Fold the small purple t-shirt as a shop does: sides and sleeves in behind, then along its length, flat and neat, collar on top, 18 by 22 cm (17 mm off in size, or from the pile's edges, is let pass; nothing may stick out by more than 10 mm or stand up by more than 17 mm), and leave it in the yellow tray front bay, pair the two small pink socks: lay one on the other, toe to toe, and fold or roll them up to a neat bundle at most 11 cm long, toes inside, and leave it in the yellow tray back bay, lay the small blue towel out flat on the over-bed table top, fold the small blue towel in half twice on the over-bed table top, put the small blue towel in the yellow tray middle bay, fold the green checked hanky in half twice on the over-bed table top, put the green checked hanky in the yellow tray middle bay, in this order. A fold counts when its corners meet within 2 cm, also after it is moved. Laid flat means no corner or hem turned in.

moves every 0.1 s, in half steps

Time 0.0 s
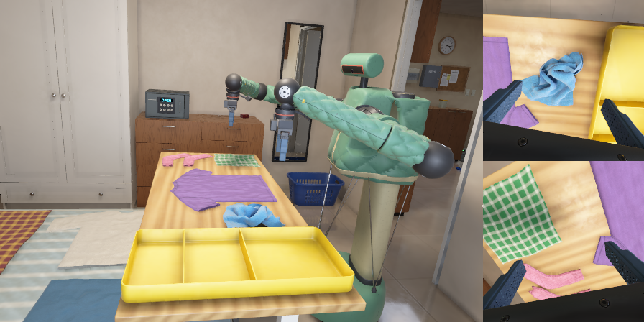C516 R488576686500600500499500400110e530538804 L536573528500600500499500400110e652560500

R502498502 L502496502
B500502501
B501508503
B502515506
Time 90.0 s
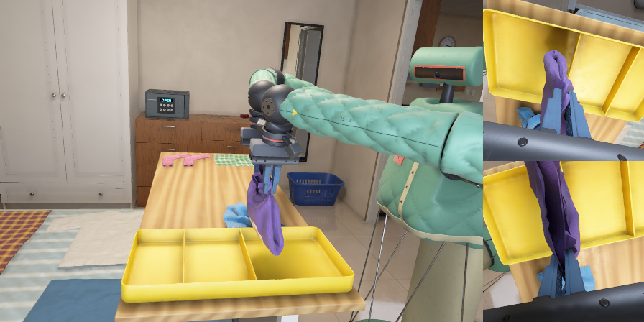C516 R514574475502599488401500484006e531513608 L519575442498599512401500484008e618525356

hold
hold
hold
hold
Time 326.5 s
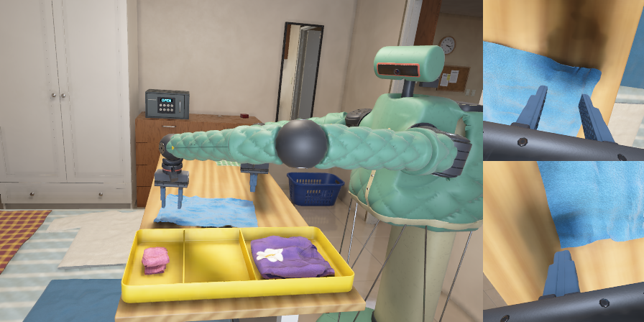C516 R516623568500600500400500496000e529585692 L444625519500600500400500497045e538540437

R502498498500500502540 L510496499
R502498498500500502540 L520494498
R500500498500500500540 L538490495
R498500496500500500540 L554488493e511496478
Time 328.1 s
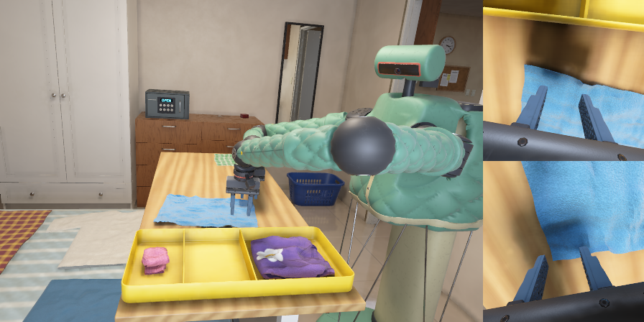C516 R513631567500600500400500496045e529588691 L507625513499600500400499497045e560532406

R502508500 L570528495
R502506500 L546534496
L526528501
R502500500 L514516500
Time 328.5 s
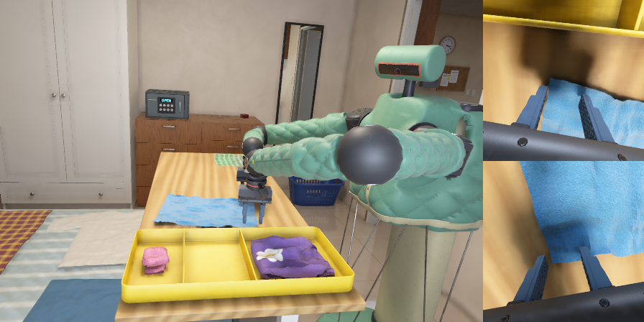C516 R513632567500600500400500496045e530589691 L516632513500600500400500497045e563536403

R502500500 L508506499
hold
hold
hold
R500504500 L502506500
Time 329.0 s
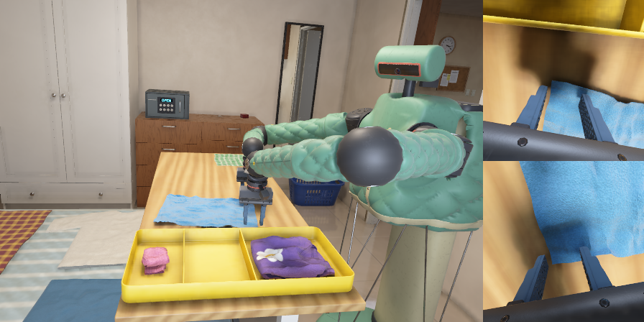C516 R513633567500600500400500496045e530589691 L516632513500600500400500497045e563536403

R500512500 L500514500
R502514500 L500514500
R502510500 L502510500
R502506500 L502508500
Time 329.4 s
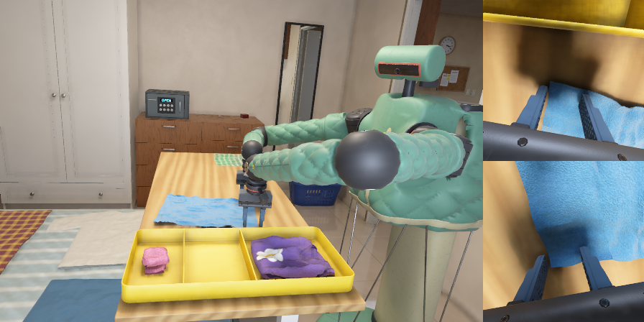C516 R513636567500600500400500496045e530591691 L516636513500600500400500497045e562538403

R502504500 L502506500
R502502500 L502504500
R502502500 L502502500
hold
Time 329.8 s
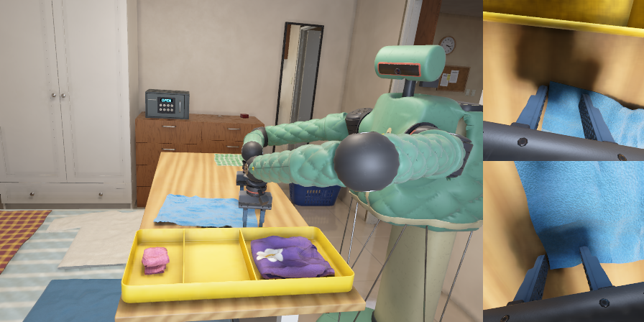C516 R513637567500600500400500496045e530591691 L516637513500600500400500497045e562539403

hold
R502502498500500500497 L502500500500500500497
R500502498
L502502500
R502502500500500498497 L502502500500500498497
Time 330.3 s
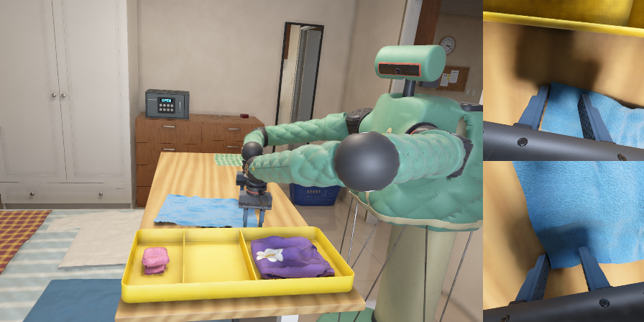C516 R512637567499600500400499496042e530591691 L516637513499600500400499497042e562539403

hold
R504502500500500498497 L502502500500500500497
hold
R504502500500500500497 L504500500500500498497
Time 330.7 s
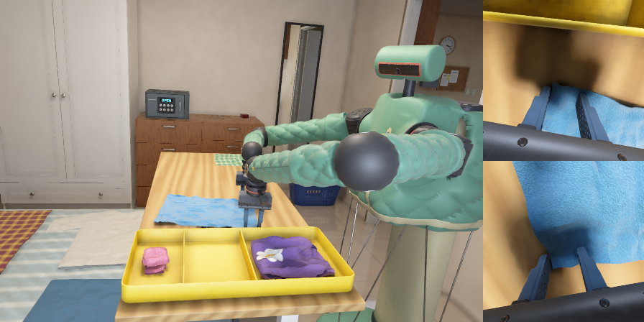C516 R512637567500600500400500496038e530591691 L516637513499600500400499497036e562539403

hold
R504502500500500498497 L504502500500500500497
hold
R504502500500500498497 L504502500500500498497
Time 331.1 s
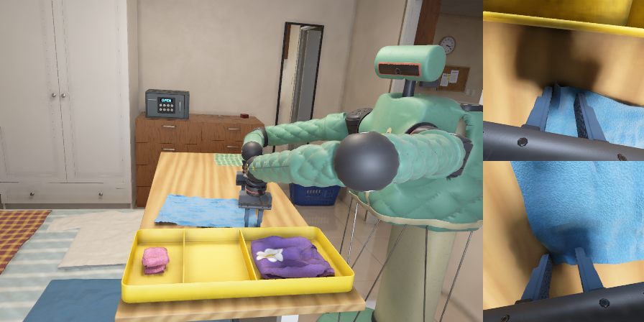C516 R512637567499600500400499496033e530591691 L516637513499600500400499497031e562539403

hold
R502502502502500500497 L502502500502500500497
hold
R504502500500500498497 L504502500500500498497
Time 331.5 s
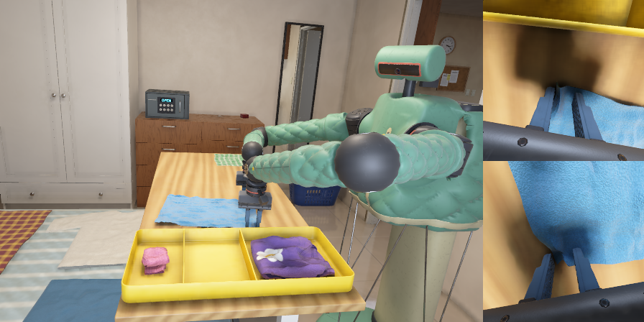C516 R512637567499600500400499496027e530591691 L516637513499600501400499497026e562539403

hold
R502502500500500498497 L504502500500500500497
hold
R504502500500500500497 L504502500500500498497
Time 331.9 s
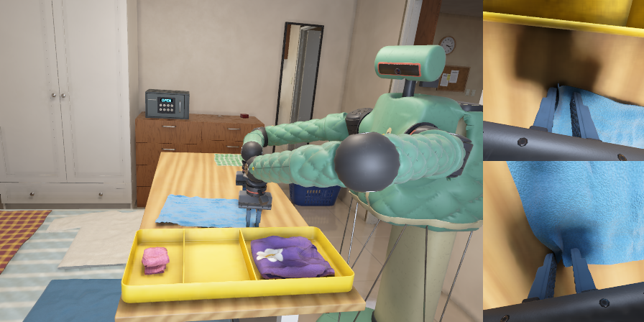C516 R512637567500600500400500496022e530591691 L516637513499600500400499497020e562539403

hold
R504502500500500500497 L502502500500500500497
Le495502505
R504502500500500498497 L504502500500500500497
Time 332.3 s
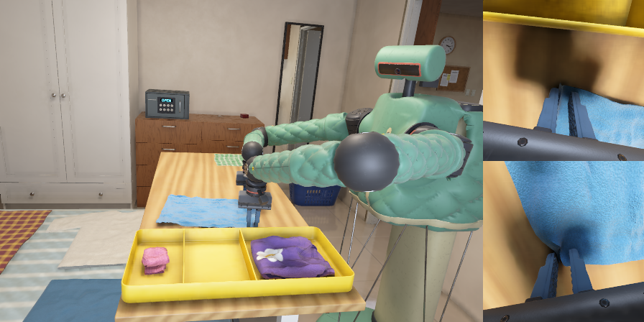C516 R512637567499600500400499496017e530591691 L516637513499600500400499497015e562539403

hold
R502502500500500498497 L504502500500500498497
hold
R504502500502500500497 L502502500500500500497
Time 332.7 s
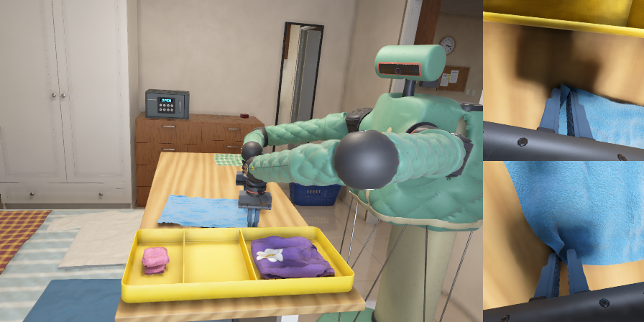C516 R512637567500600499400500496012e531591691 L516637513500600500400500497010e562538403

hold
R502502500500500500497 L502502500
hold
R502502500500500498497 L502502500500500500497
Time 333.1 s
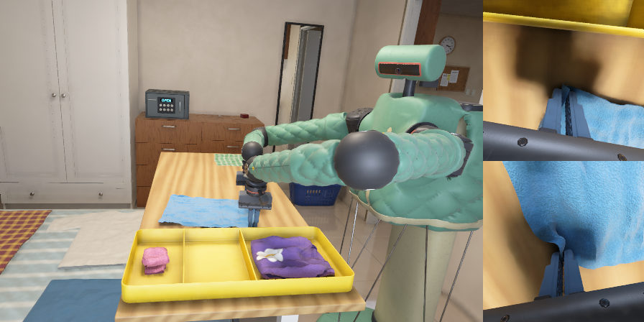C516 R512637567499600500400499496005e530591691 L516637513500600500400500497007e562538403

hold
R500502500 L500502500
L498502500
R498502500 L498502500
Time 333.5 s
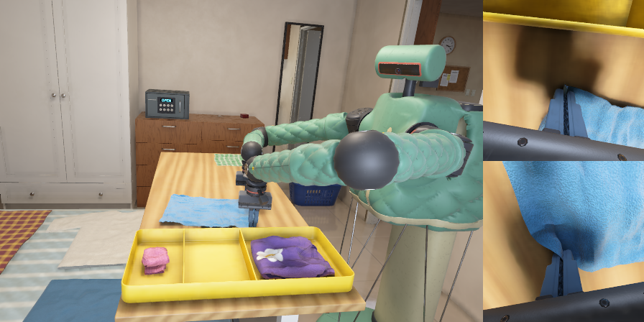C516 R512636567500600500400500496002e530591691 L516637513500600500400500497003e562539403

R498502500500500500507 L498502500
R498502500 L498502500
R498502500 L498502500
R498502500
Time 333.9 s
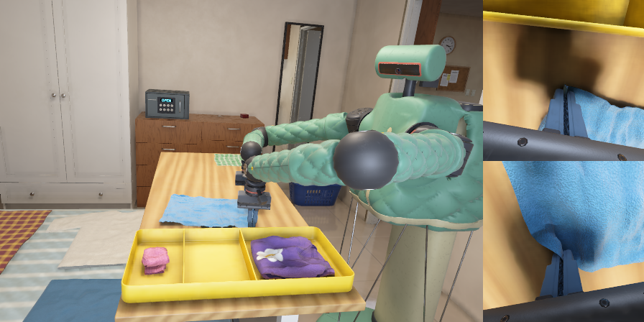C516 R512636567500600500400500496003e530591691 L515637512500600500400500497003e561539404

R498502498 L498502500
R498502498
R498502500 L500502500
R498502500 L500502500
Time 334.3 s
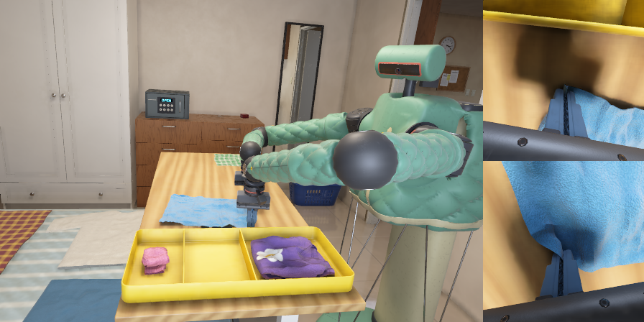C516 R511636567500600500400500496003e530591691 L514637512500600500400500497003e561539404

R498502500 L498502500
R498502500
R498502500 L498502500
R498502500
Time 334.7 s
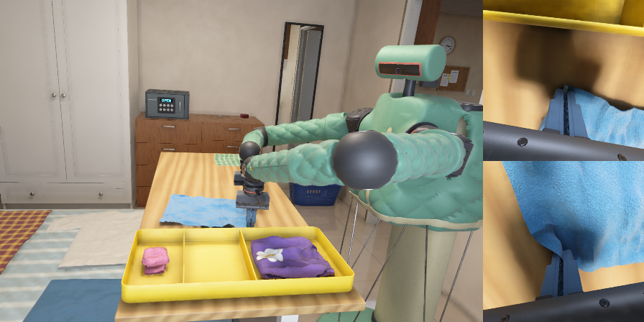C516 R510636567500600500400500496003e530591691 L514637512500600500400500497003e561539404

R498502498 L500502500
R498502498 L500502500
R498502500 L498502500
R498502500 L498502500
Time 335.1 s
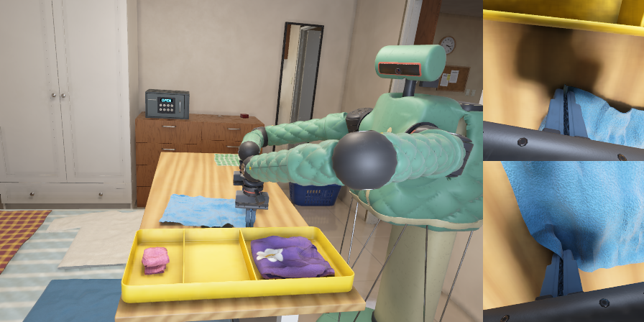C516 R510636567500600500400500496003e530591690 L513637512500600500400500497003e561539404

L498502500
R498502498
L498502500
R498502500
